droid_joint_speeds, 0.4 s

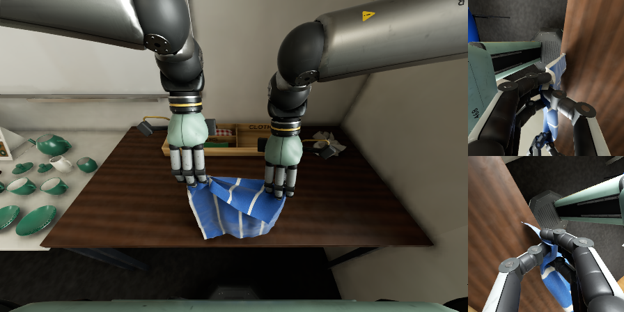R joints 138 25 -117 119 -69 57 21, 346 -116 275, -38 -5 -92, -86 38 34, 0, tips 0 -2 143, 23 0 143, 0 14 148, -23 1 144. L joints 144 23 -117 115 -65 65 0, 350 89 324, -38 -1 -93, 93 0 -38, 0, tips 0 4 142, 23 -1 143, 0 -14 148, -23 -3 145. Torso joints 688. Base. Head 0 46. Camera 136 0 616, 69 0 -72, 0 -100 0

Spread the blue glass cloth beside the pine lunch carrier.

[-0.10, -0.14, -0.17, -0.26, -0.01, -0.07, -0.25, 1.00, 0.000, 0.000, 0.000, 0.000, 0.000, 0.000, 0.000, 0.000, 0.000, 0.000, 0.000, 0.000, -0.06, -0.15, -0.22, -0.23, 0.05, -0.05, -0.21, 1.00, 0.000, 0.000, 0.000, 0.000, 0.000, 0.000, 0.000, 0.000, 0.000, 0.000, 0.000, 0.000, 0.000, 0.000, 0.000, 0.000, 0.00, 0.00]
